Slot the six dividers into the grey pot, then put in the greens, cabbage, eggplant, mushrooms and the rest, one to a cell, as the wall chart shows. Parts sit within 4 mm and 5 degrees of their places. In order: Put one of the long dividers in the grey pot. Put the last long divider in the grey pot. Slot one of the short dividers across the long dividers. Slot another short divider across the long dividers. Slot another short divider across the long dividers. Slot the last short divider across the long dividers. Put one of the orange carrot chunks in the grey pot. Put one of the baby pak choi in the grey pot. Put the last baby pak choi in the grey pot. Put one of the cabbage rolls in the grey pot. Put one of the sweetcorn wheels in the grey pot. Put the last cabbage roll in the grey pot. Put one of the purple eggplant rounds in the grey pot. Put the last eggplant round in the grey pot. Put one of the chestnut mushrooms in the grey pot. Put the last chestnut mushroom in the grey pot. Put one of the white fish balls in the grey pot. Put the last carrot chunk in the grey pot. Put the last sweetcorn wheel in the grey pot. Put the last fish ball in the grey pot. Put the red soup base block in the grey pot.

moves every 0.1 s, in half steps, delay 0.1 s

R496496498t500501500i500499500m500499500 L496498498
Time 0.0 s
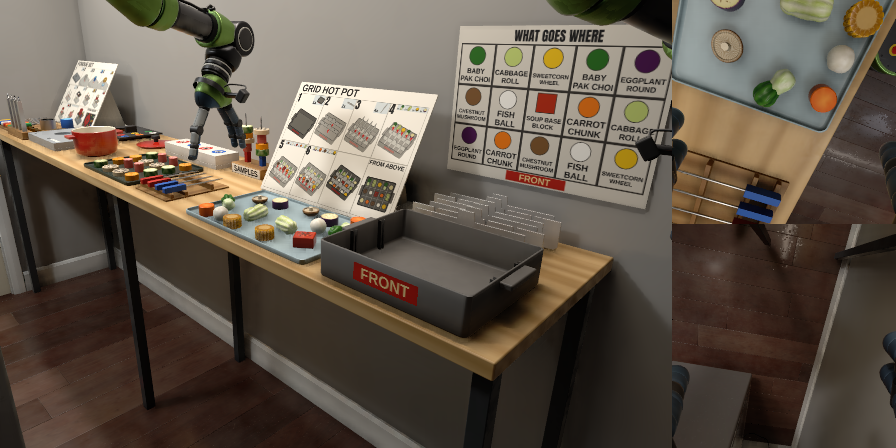C520 R603555380500600500547500588126t500425646i512574647m488574647e535465372 L433554519500600500452500412126t500575645i512426647m488426647e403468463

R500498500500504496500t500509500i500491500m500491500 L497498499
R504500502501508490500t500512500i500488500m500488500 L498498504502500499500
R511502507501518483500t500511500i500489500m500489500 L497496511505500497500
R518504510503526475500t500510499i500490499m500490499 L496496517507498496500
R524504513503532467500t500511500i500489500m500489500 L496496521507498496500
R526502512504536465500t500511500i500489500m500489500 L496496521507498496500
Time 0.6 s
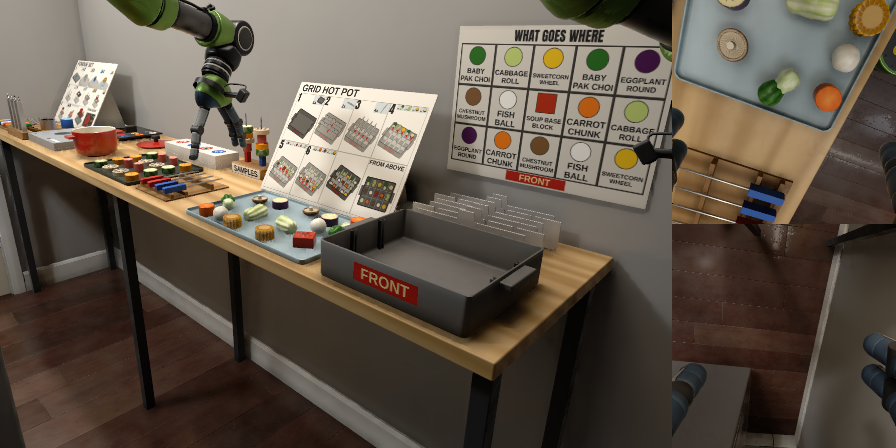C520 R605555381507600500554496584104t500439646i512560647m488560647e533466372 L433554520501600502453502412126t500575645i512426647m488426647e402468463

R525502510505538466500t500512500i500488500m500488500 L497496523509498495500
R527498509505540466500t500511500i500489500m500489500 L497496523509498495500
R523498507506540468500t500511500i500489500m500489500 L497496523510498496500
R520494506508540467500t500511500i500488500m500488500 L497494523510498496500
R518492506509540469500t500501500i500499500m500499500 L497494523510498496500
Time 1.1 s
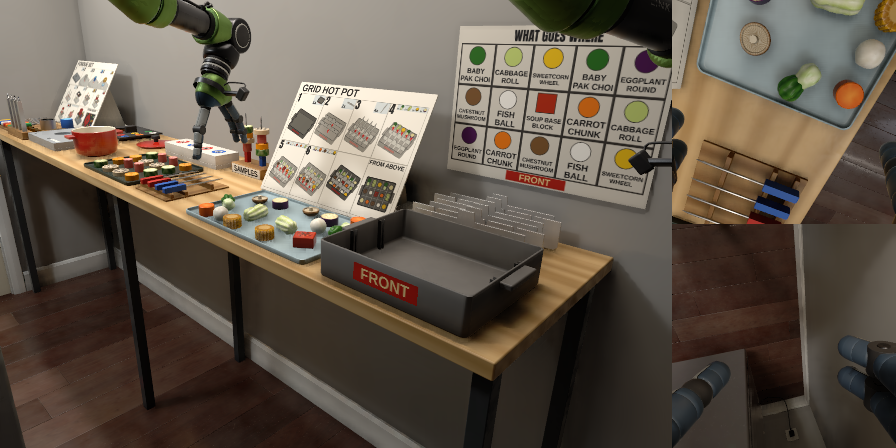C520 R611556383530596498571479568070t500456646i512543647m488543647e529470371 L433553525504600507454508412126t500575645i512426647m488426647e402467464

R514492503509542469500t500511498i500492499m500492499 L497494523509498495500
R514490503508542471500t500504500i500496500m500496500 L495494522509498495500
R510490501508542471500t500510498i500491499m500491499 L495494522509498495500
R508488502509542473500t500521494i500482496m500482496 L495492522510498496500
R504488500512544474500t500499500i500499500m500499500 L497492523508498498500
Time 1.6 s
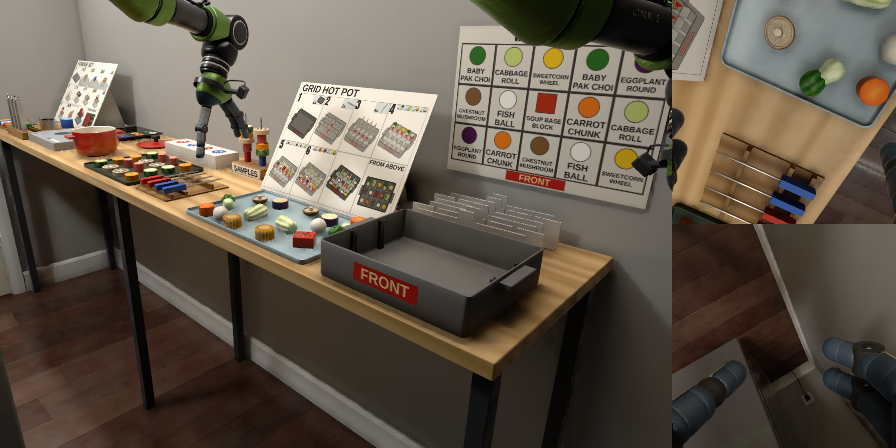C520 R615555384547588492581461544050t500466645i512533646m488533646e524475370 L433553530507599513456515412126t500575645i512426647m488426647e401466465

R502486499512544474500t500494502i500504501m500504501 L497492523508498498500
R501486497513544476500i500509502m500509502 L497490523510498496500
R496488498514544477500 L496490521509498495500
R493486497515546479500 L495490522509500495500
R491488496515546479500 L495490522509500495500
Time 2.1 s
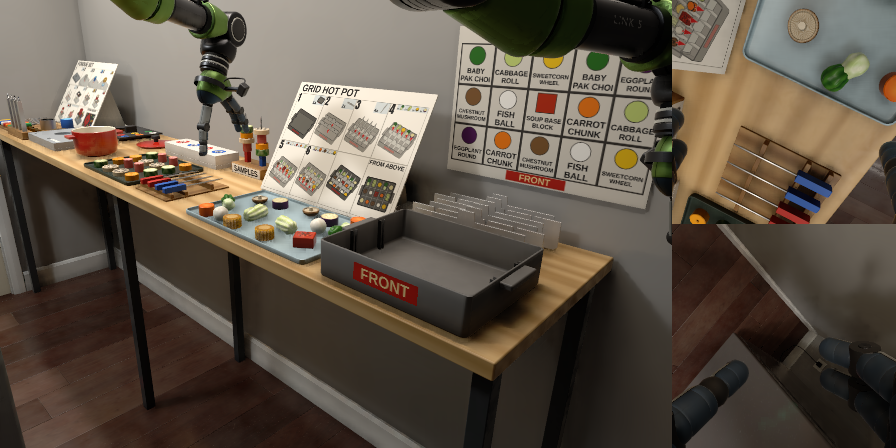C520 R617552384558580483582444516049t500467645i512532647m488532647e519479369 L433551535508598519457521412126t500575645i512426647m488426647e401466466

R491486496514546480500 L495490522510498496500
R485488495515546482500 L495488522510498496500
R483488496516546483500 L496488521510498496500
R481488495518546484500 L496488521510498496500
R479488496518546484500 L496488521510498496500
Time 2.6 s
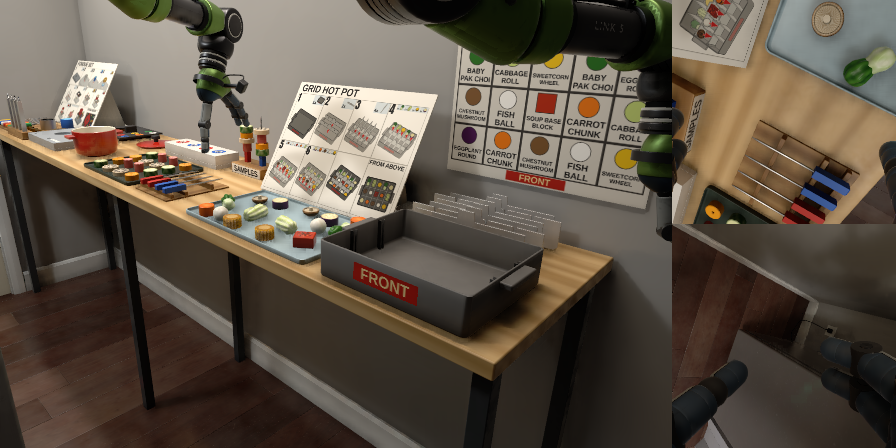C520 R615550383561574471573434484049t500466646i512533647m488533647e514482368 L433550540511596525459527413126t500575645i512426647m488426647e399466466

R476488496519546486500 L496488521508498498500
R473490498520546487500 L495488519508500498500
R471490499521546489500 L495486519510500496500
R468492501521546489500 L495486519510500496500
R466492502521546492500 L495484519510498496500
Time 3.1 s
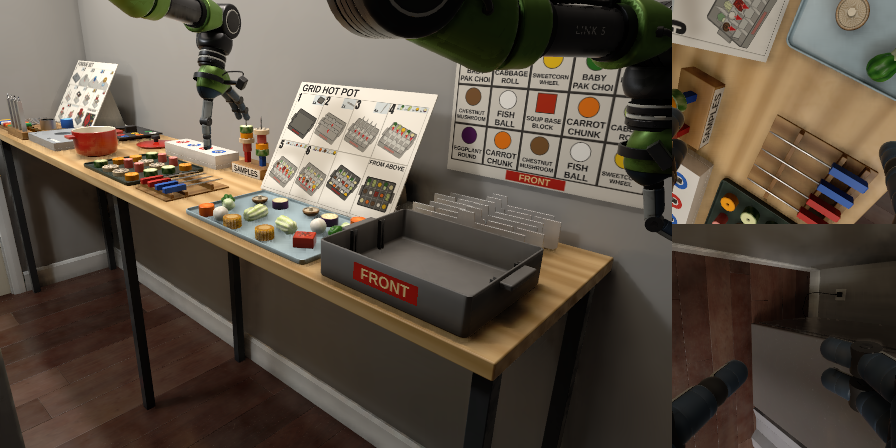C520 R611548382557573462557432454049t500466646i512533647m488533647e508485366 L433547545512594530460533414126t500575645i512426647m488426647e399466466

R464494503521546492500 L495484519510498496500
R464494506522546494500 L494484518510498496500
R462494507525544494500 L494482518510498496500
R460494508526544496500 L494480518510498496500
R459494509526544496500 L494480518508498498500
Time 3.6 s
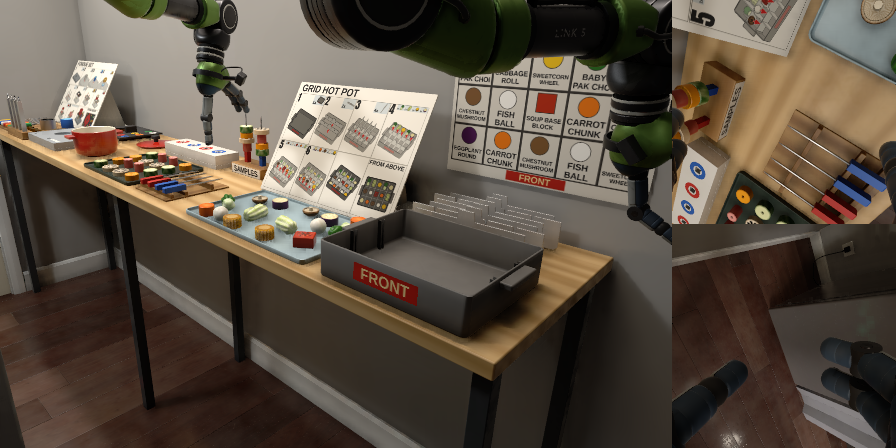C520 R604547383548577457535438430049t500466646i512533647m488533647e503488365 L433545549514592536461539416126t500575645i512426647m488426647e398467465

R458494512525546499500 L495478515508500498500
R457494515525544499500 L495478515508500498500
R457492517526544500500 L496478512510500496500
R455494518527544502500 L495476510511498498500
R454492521530544503500 L494476509511498498500
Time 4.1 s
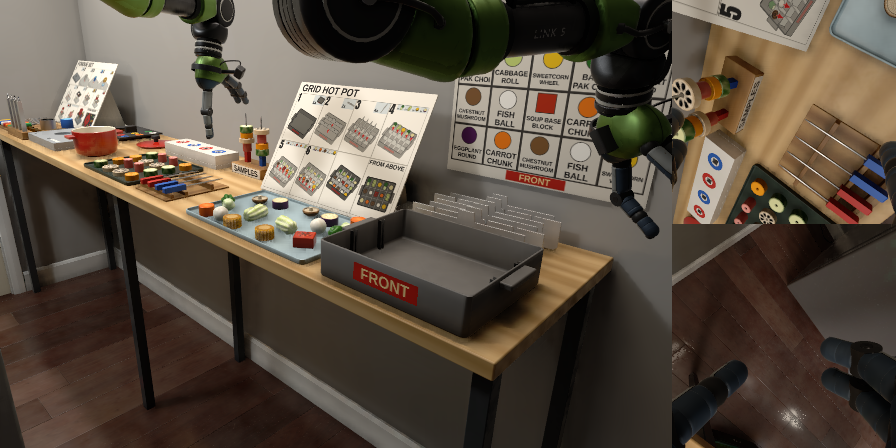C520 R596547386535583458510452413049t500466646i512533647m488533647e497490363 L432541553516590542463544418126t500575645i512426647m488426647e397468465

R453492522529544506500 L494474506509498499500
R454490524529542506500 L495472503508500498500
R453490527529542506500 L493472500508500498500
R452488529530540507500 L493472497506500499500
R452486532531540509500 L492472495506500499500
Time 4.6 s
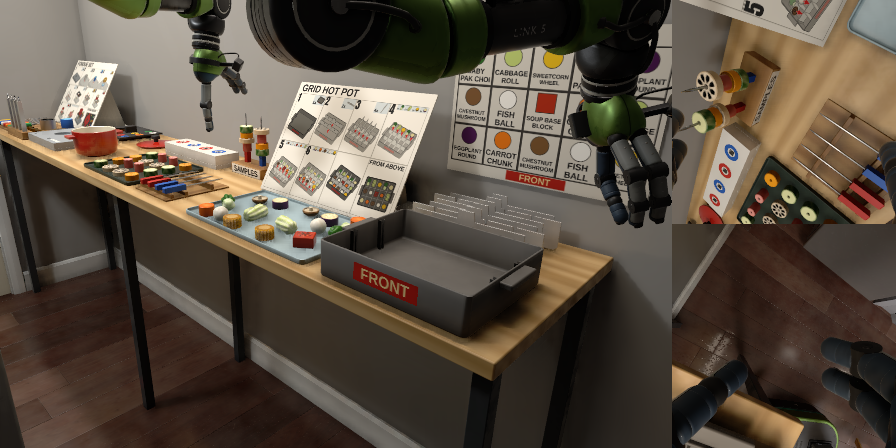C520 R587546391521592467484470406049t500466646i512533647m488533647e491492361 L431536554516587547464550421126t500575645i512426647m488426647e395471462

R453484534532540511500 L493472493507500500500
R451482535532540511500 L493476488
R452480537533538512500 L493476485504500500500
R453478538533538512500 L495476484504500500500
R456478536531532512500 L495478484
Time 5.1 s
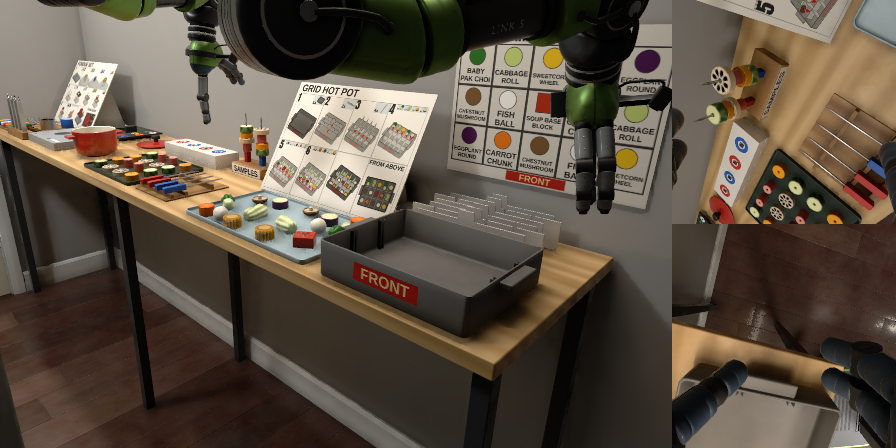C520 R577543398508598484460488409049t500466646i512533647m488533647e486493359 L430531553516585550464553423126t500575645i512426647m488426647e394475458

R462480530525528510500 L494482487
R475484520519518507500 L496486490
R486492511
R493496504 L498496497
hold
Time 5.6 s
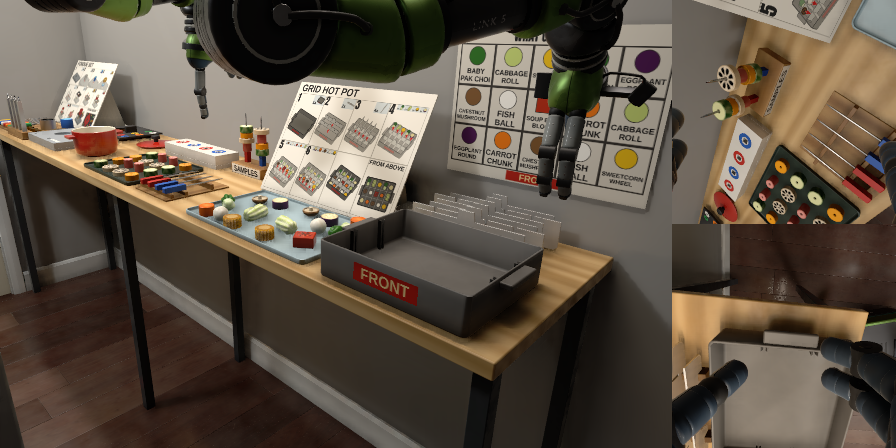C520 R570540404500600499445499416049t500466646i512533647m488533647e481494357 L430527551517584552464554424126t500575645i512426647m488426647e393477456

hold
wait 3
R498496497 L496498498
hold
hold
hold
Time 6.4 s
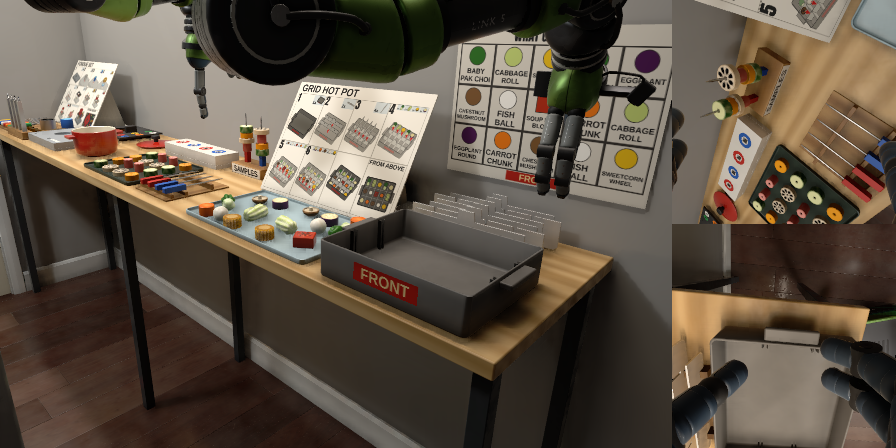C520 R570539404500600500445500417049t500466646i512533647m488533647e481494357 L429527551516584552464554424126t500575645i512426647m488426647e393477456

B501501500
B507507500
L499498498 B518517500
B531527500
R493498511 B539534500
B543538500
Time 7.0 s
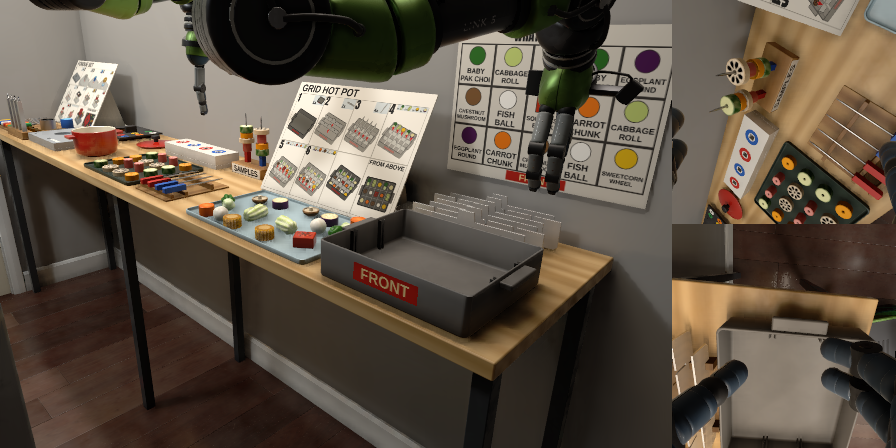C520 R569539411499600501445500417049t500466646i512533647m488533647e479494366 L428526557516584552464554424126t500575645i512426647m488426647e391476465

B541538500
B536532499
B525523499
B513512500
hold
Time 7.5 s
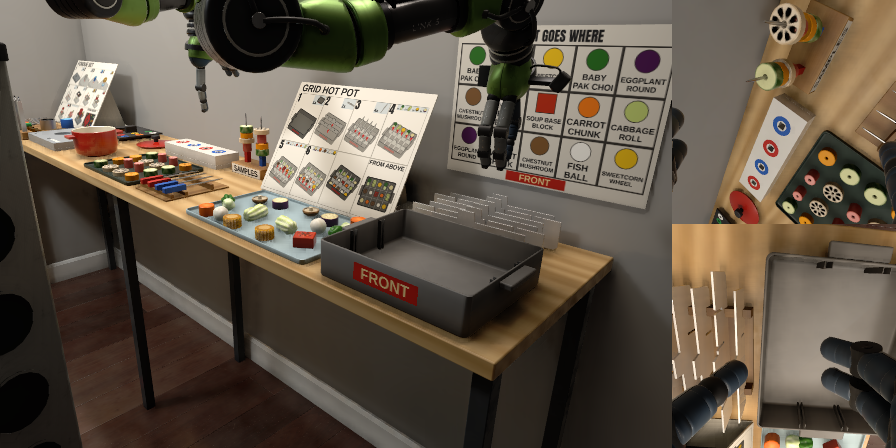C520 R561539439500600499445499417049t500466646i512533647m488533647e473494391 L421529586517584551464553423126t500575645i512426647m488426647e385477489

hold
hold
hold
hold
hold
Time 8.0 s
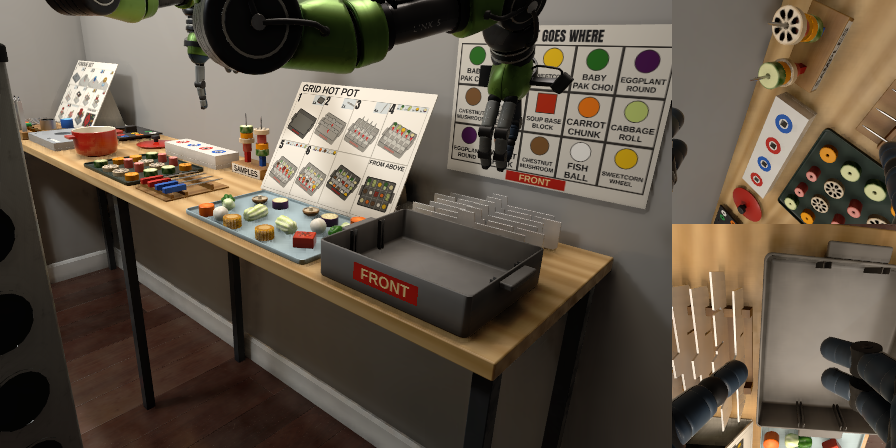C520 R562539438500600500445500417049t500466646i512533647m488533647e472494392 L421527584516584552464554424126t500575645i512426647m488426647e384477490

hold
hold
hold
hold
hold
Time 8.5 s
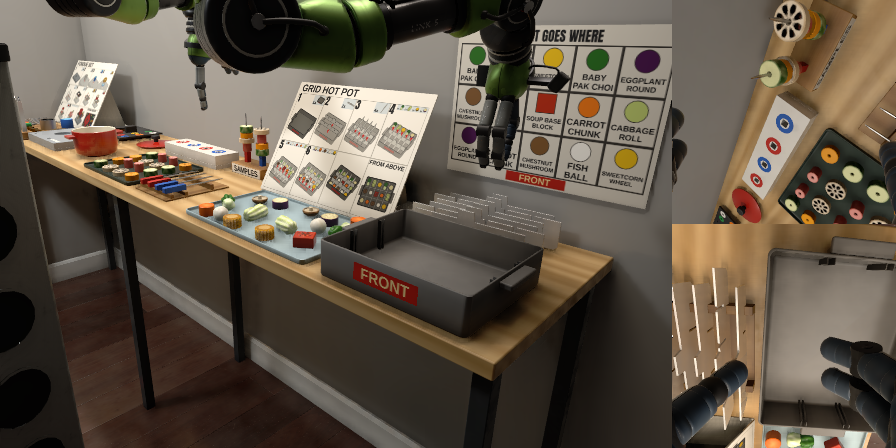C520 R561539439500600500445500417049t500466646i512533647m488533647e472494392 L421527586517584552464554424126t500575645i512426647m488426647e384477490

hold
hold
R498510520500502500500t500506500i500494500m500494500
R501524539498506501500t500512500i500488500m500488500
R501540567497510502500t500512500i500488500m500488500
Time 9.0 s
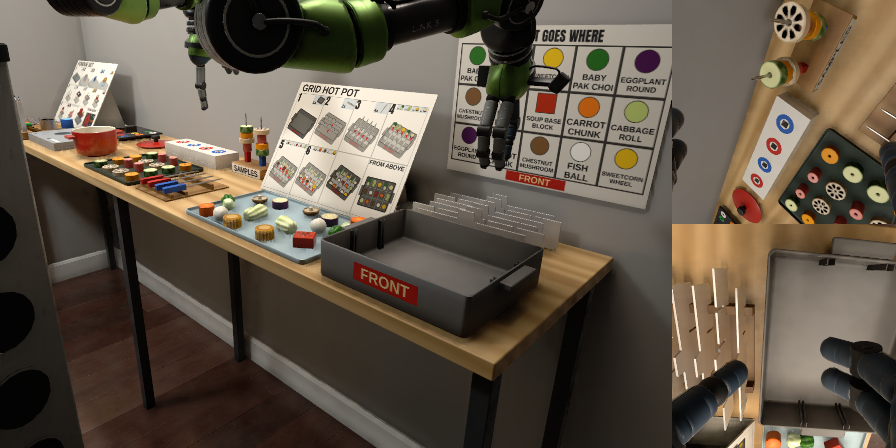C520 R562540439500600500445500417048t500467646i512532647m488532647e473494392 L421527586517584552464554424126t500575645i512426647m488426647e384477491

R504550587495512503500t500512500i500488500m500488500
R505558600495514503500t500508500i500492500m500492500
R506560605495514503500t500508497i500494498m500494498
R505562603497514502500t500503500i500497500m500497500
R502562595497512502500t500505498i500496499m500496499
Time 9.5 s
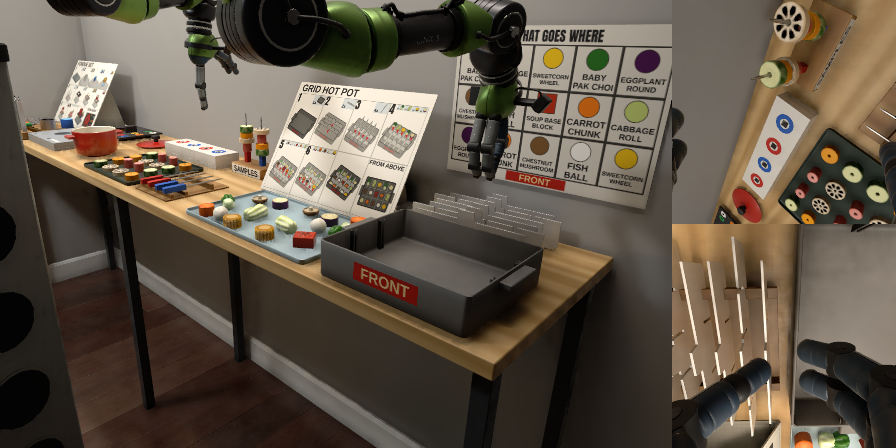C520 R563549456497600496438495421016t500484645i512517646m488517646e479492399 L421527586517584552464554424126t500575645i512426647m488426647e384477490

R500560568498510501500t500515494i500488496m500488496
R499554540t500501500i500499500m500499500
R498538515t500508497i500493498m500493498
Rt500493504i500504503m500504503
Rt500502500i500498500m500498500
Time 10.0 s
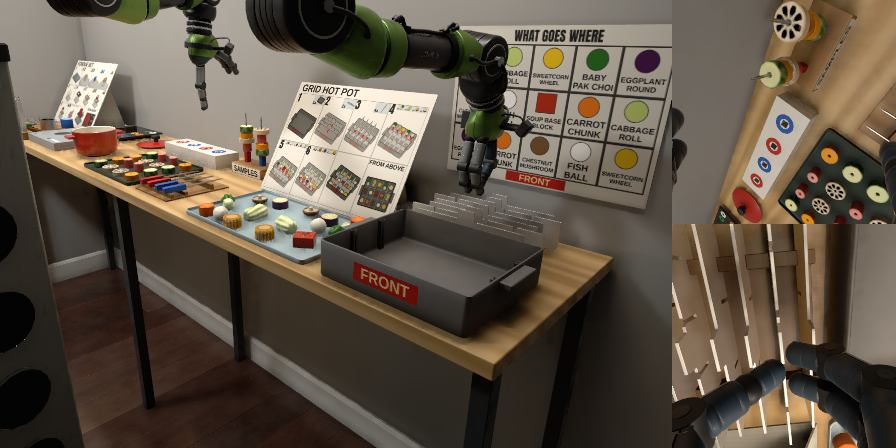C520 R563561469495600495434493426001t500492643i512510645m488510645e486489407 L421527586517584552464554424126t500575645i512426647m488426647e384477490

Rt500493503i500504502m500504502
hold
hold
R499516498t500498501
R498534497
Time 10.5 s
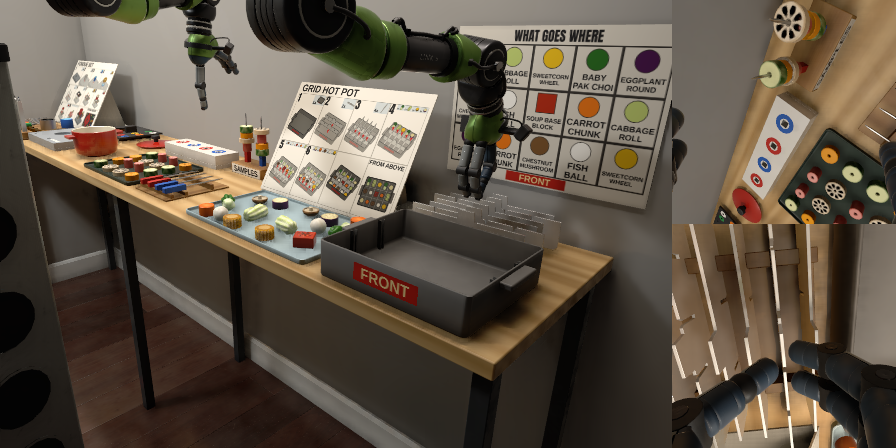C520 R563562469496600495433493426008t500487645i512512646m488512646e486489407 L421527586517584552464554424126t500575645i512426647m488426647e384477490

R498544497
R498544497t500504500i500496500m500496500
R499532498t500505500i500495500m500495500
Rt500505500i500495500m500495500
R499508498t500505500i500495500m500495500
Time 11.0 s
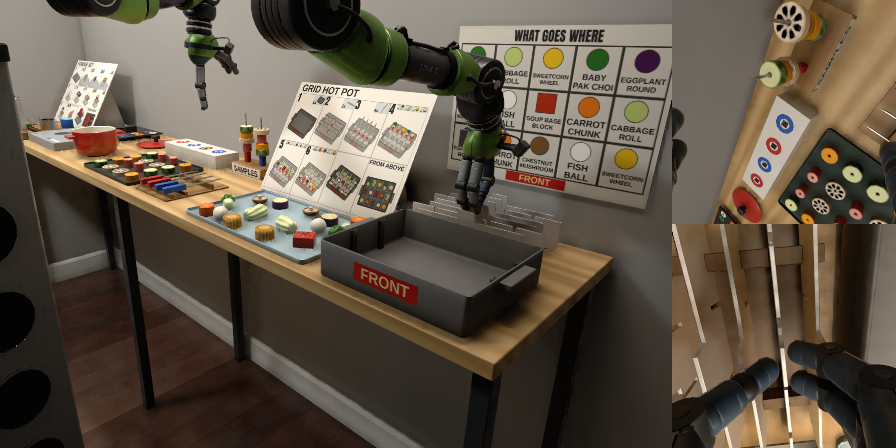C520 R563569469495600495433493426004t500489646i512510647m488510647e488488408 L421527586517584552464554424126t500575645i512426647m488426647e384477490

Rt500502499i500499499m500499499
Rt500506497i500495498m500495498
Rt500510494i500492496m500492496
Rt500512494i500490496m500491496
Rm500490496
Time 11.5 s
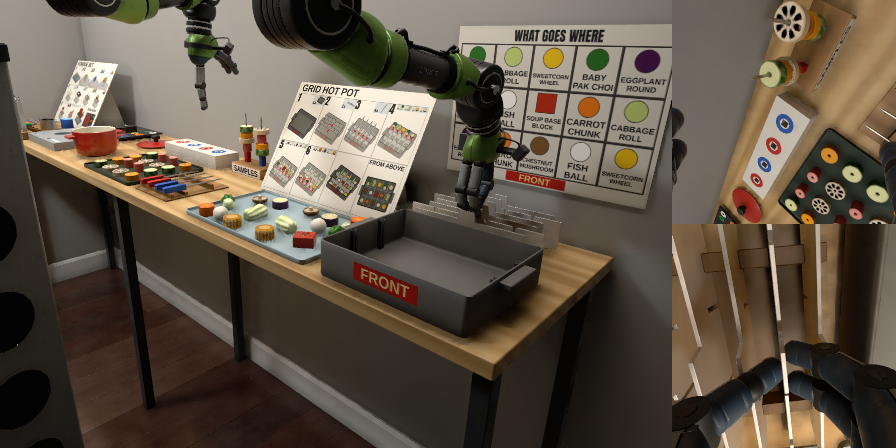C520 R563571469496600495433493426000t500492645i512508646m488508646e488488408 L421527585517584552464554424126t500575645i512426647m488426647e384477490

Ri500490496
hold
hold
R497476499
R497450499
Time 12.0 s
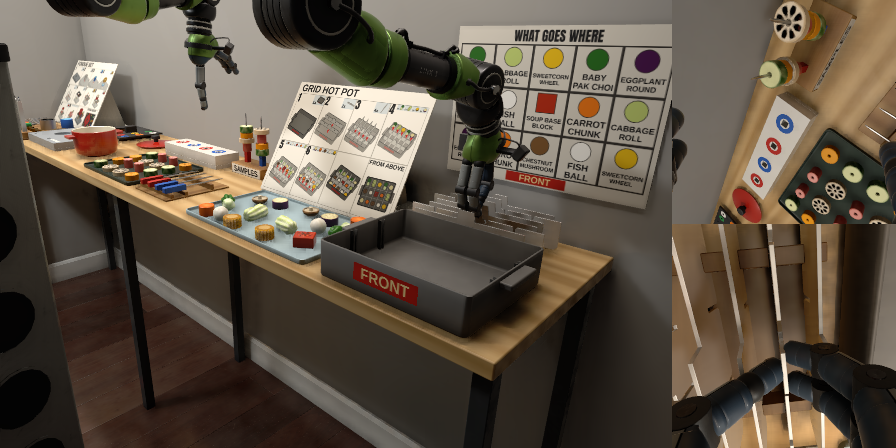C520 R563571469496600495433493426000t500492644i512507646m488507646e488488408 L421527586517584552464554424126t500575645i512426647m488426647e384477490

R499416498
R495394496
R481392477
R465406454
R442436425498502501500
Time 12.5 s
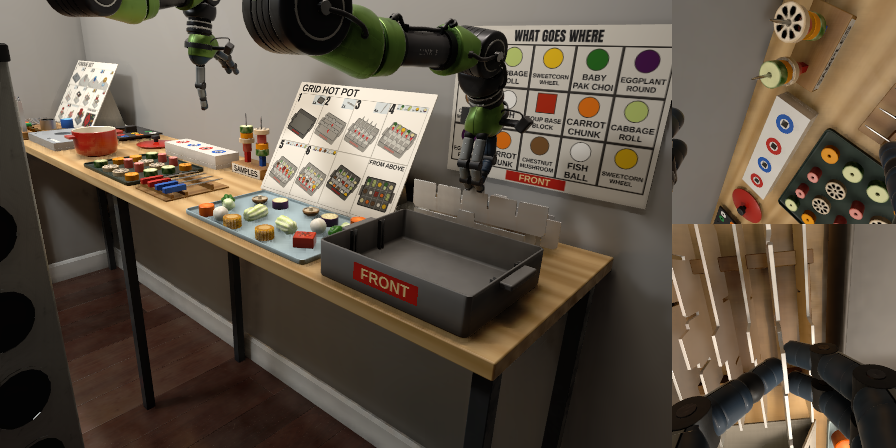C520 R563556468496600495433494426000t500492644i512507646m488507646e484490405 L421527586517584552464554424126t500575645i512426647m488426647e384477490

R427466404
R417488391
R414498386499502503500
R411500386499504503500
R411500386
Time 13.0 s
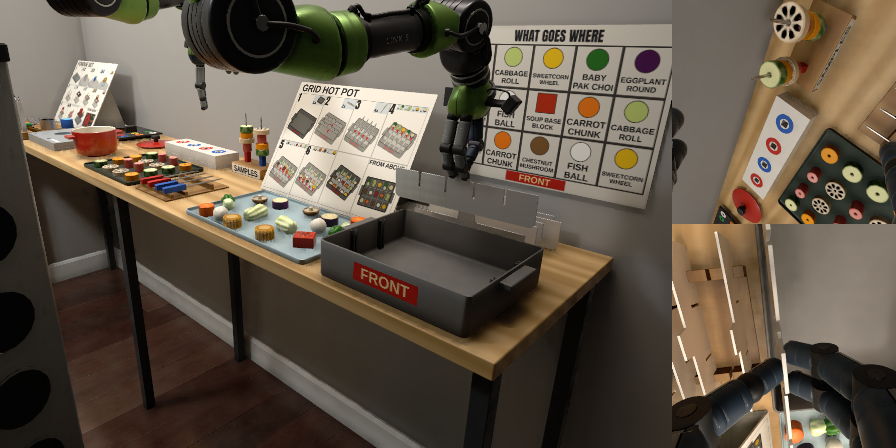C520 R549549451496600495433493426000t500492644i512507646m488507646e468494392 L421527585517584552464554424126t500575645i512426647m488426647e384477490

R411502386
R416504390499502503500
R434514412501502506500
R458520439506502510500
R480520468
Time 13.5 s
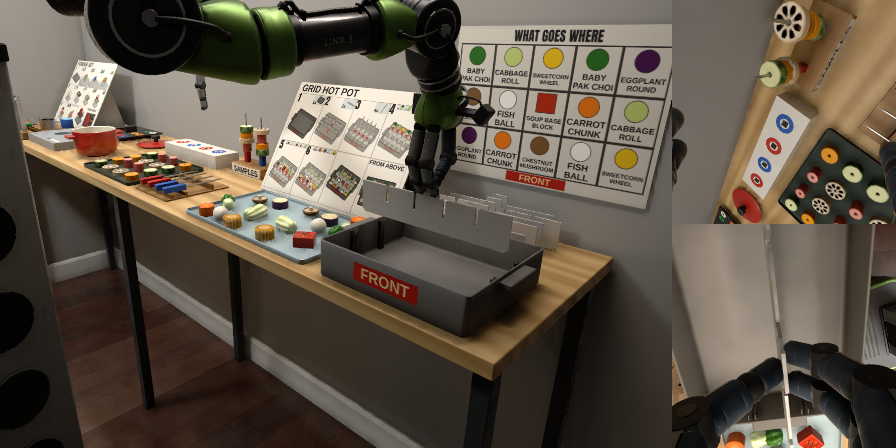C520 R533550429494600496431493428000t500492644i512507646m488507646e447494380 L421527585517584552464554424126t500575645i512426647m488426647e384477491

hold
hold
R498500497t500510496
hold
hold
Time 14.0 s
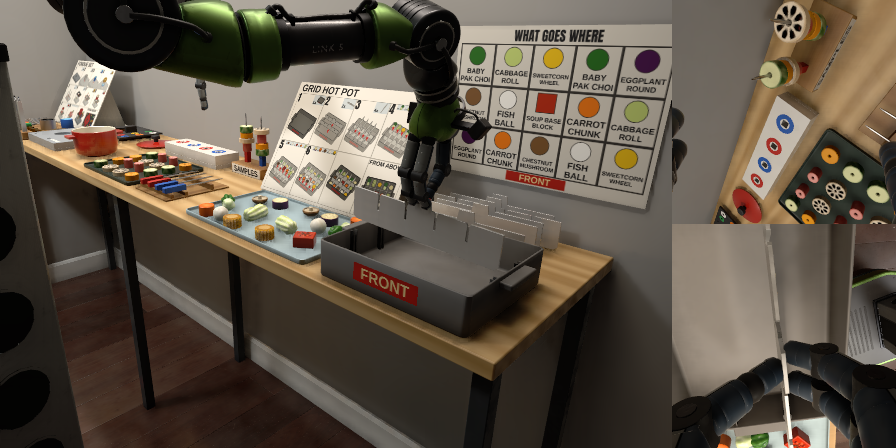C520 R531552425490600498431492428000t500492644i512507646m488507646e444493380 L421527586517584552464554424126t500575645i512426647m488426647e384477491

hold
R499498498499500503500
R501500497497500507500
R501508497
R502516496500500504500
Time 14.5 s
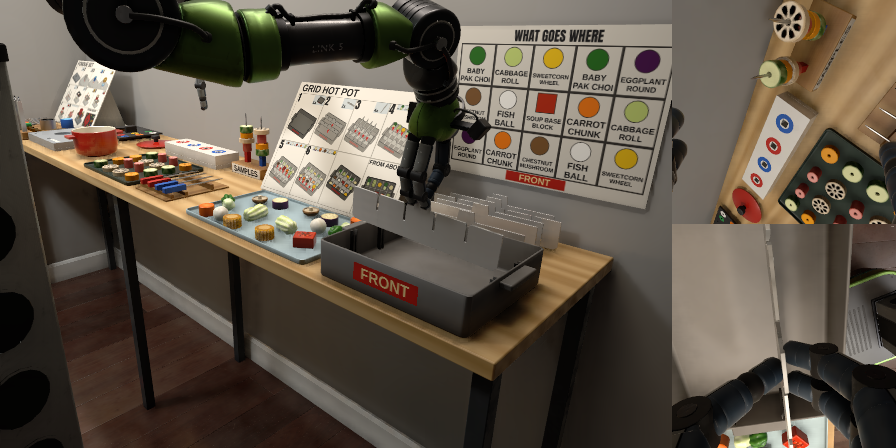C520 R530552425489599497431491428000t500492645i512507646m488507646e444493381 L421527586517584552464554424126t500575645i512426647m488426647e384477491

R503518493
R505514492
R503514493499500498500
R501514497495500496500
R497518499
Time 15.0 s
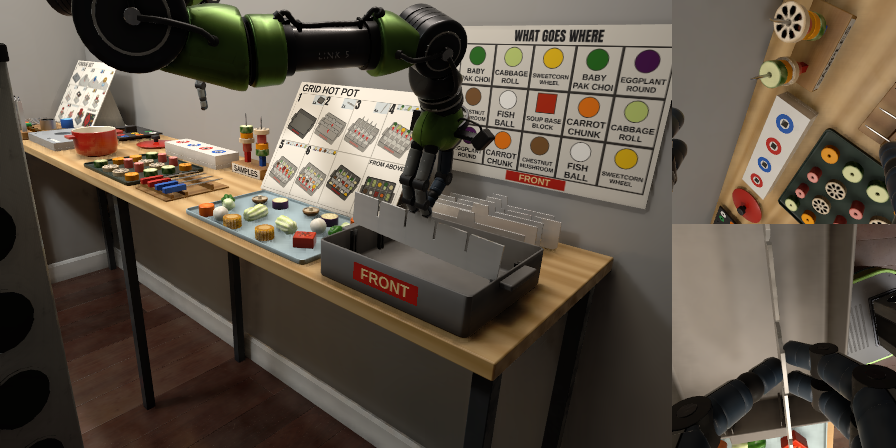C520 R531555424487599497432489428000t500492645i512507646m488507646e446494381 L421527586517584552464554424126t500575645i512426647m488426647e384477491

R497522502495500496500
R495528503496500493500
R493534504493500493500
R493538504
R494540501497500495500
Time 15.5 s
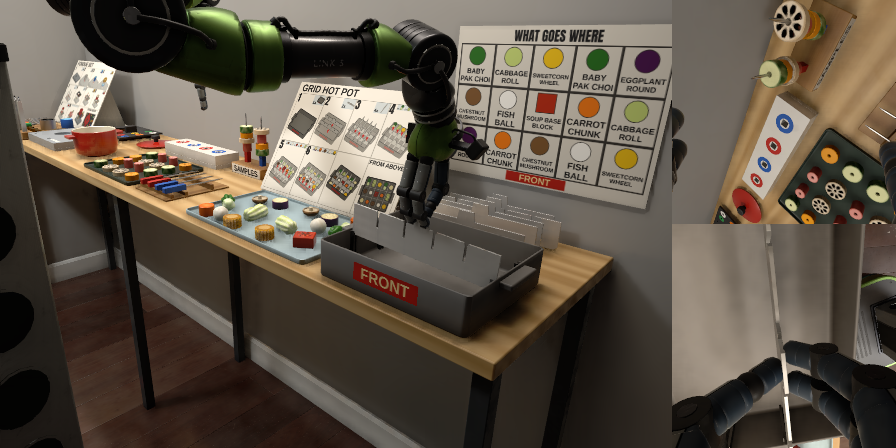C520 R530560425490599494431489428000t500492645i512507646m488507646e445493380 L421527586517584552464554424126t500575645i512426647m488426647e384477491

R497540499
R497540499499500498500
R499532498
R499526498
R499514498
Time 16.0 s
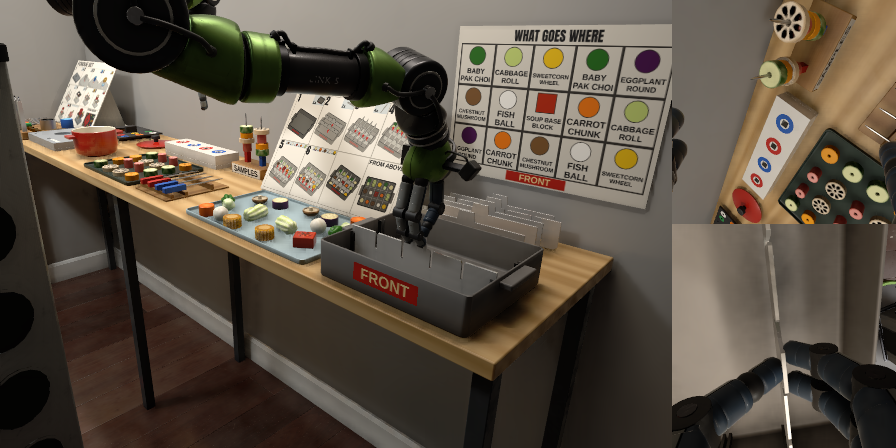C520 R530568425492599492431489429000t500492645i512507646m488507646e446494380 L421527586517584552464554424126t500575645i512426647m488426647e384477491

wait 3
Rt500508497i500492497m500492497
Rt500503499i500497499m500497499
Rt500499500i500501500m500501500
Rt500498500i500502500m500502500
R499500498t500497500i500503500m500503500
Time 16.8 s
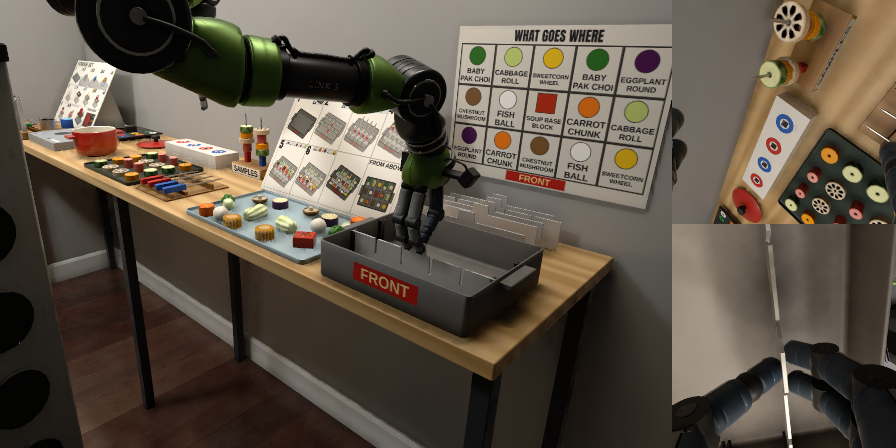C520 R530570425492599492431489429002t500490645i512509647m488509647e446494380 L421527586517584552464554424126t500575645i512426647m488426647e384477491

Rt500496500i500504500m500504500
Rt500495500i500505500m500505500
hold
hold
hold
hold
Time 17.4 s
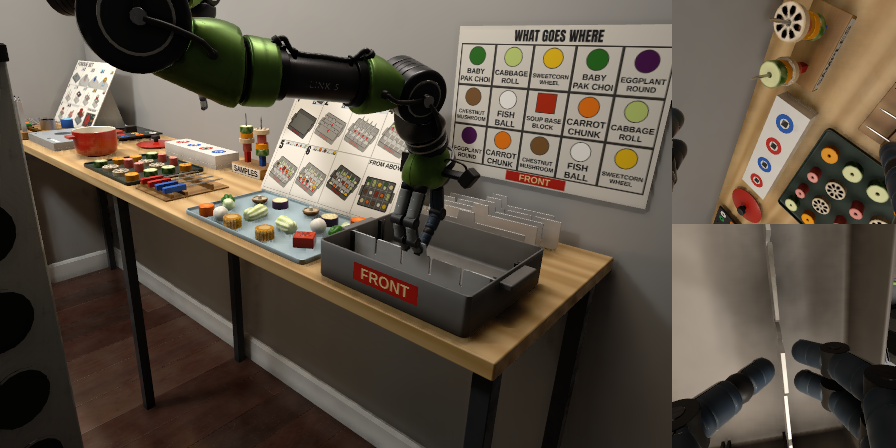C520 R530570425492599492431489429013t500485645i512514647m488514647e446494380 L421527586517584552464554424126t500575645i512426647m488426647e384477491

hold
R501468502
R508442509i500499500m500499500
R530434538503500498500t500504499i500497499m500497499
R555448567505498497500t500502500i500498500m500498500
R575468592506498494500t500504499i500496499m500496499
R587484606507498493500t500499500i500501500m500501500
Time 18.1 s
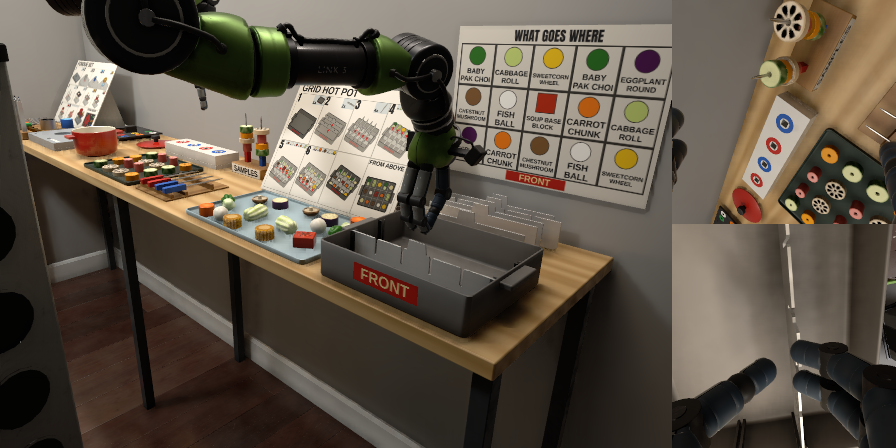C520 R533562430493600493431490428009t500487645i512513646m488512646e449494381 L421527585517584552464554424126t500575645i512426647m488426647e384477491

R590494612507498493500i500501500m500501500
R592496615509498492500t500499501
R591496613509498492500
R591496613509498492500
R591496613509498492500
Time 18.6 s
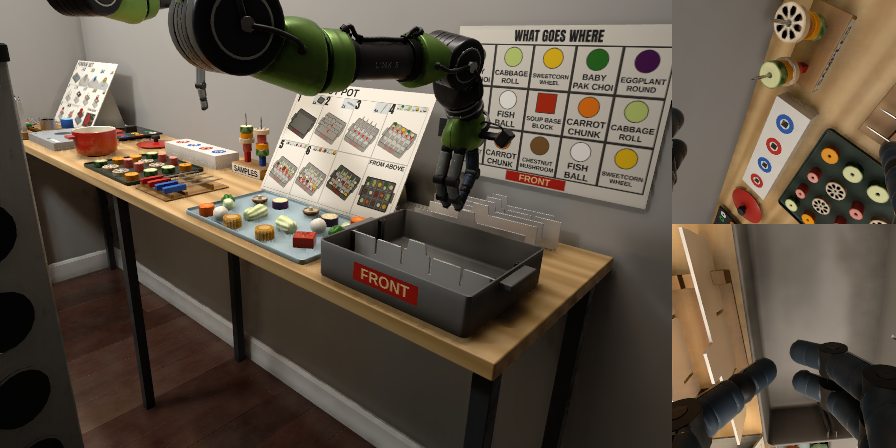C520 R551561452498600497432497427009t500486645i512513646m488513646e469494393 L421527586517584552464554424126t500575645i512426647m488426647e384477491

R591496613509498492500
R591496613509498492500
R588498608507498493500
R573502592507498493500
R555506570
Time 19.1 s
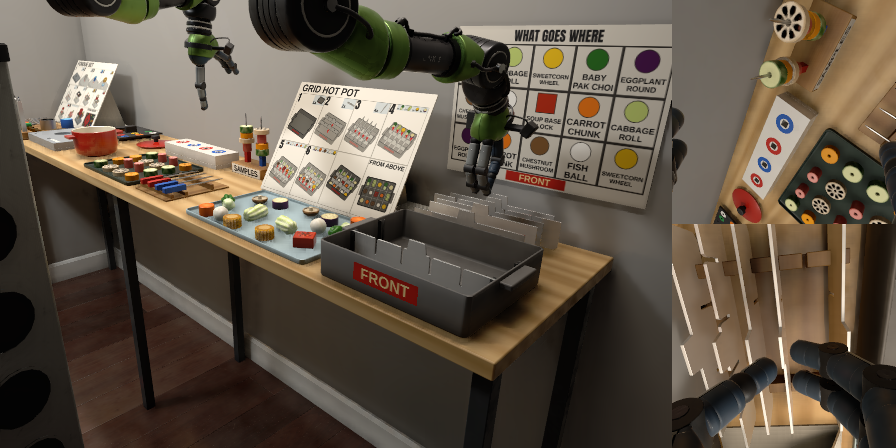C520 R571561477503600503433504426009t500487646i512513646m488513646e493485412 L421527586517584552464554424126t500575645i512426647m488426647e384477490

R531506539505498497500
R514502519
hold
hold
hold
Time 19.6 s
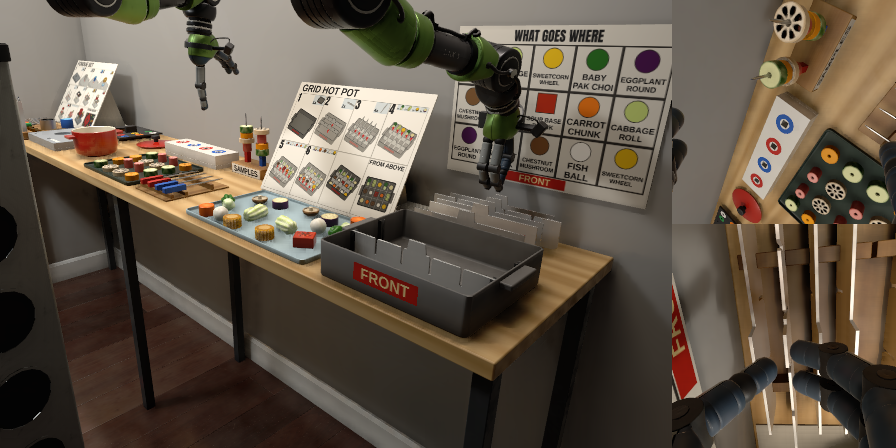C520 R577562484504600505434507425009t500487646i512513646m488513646e498482417 L421527586517584552464554424126t500575645i512426647m488426647e384477490

hold
R497516499
R497532499
R497544499499500498500
R499542498t500505500i500496500m500496500
